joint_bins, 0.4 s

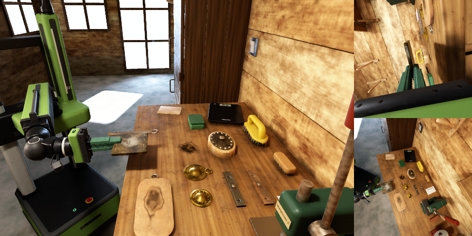R joints 21 24 91 -69 0, 729 -9 88, 67 74 2, 1 1 -100, 7. Torso joints 464. Camera 1275 -345 495, -58 68 -46, 76 65 0

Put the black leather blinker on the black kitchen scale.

128 128 128 128 128 0 160
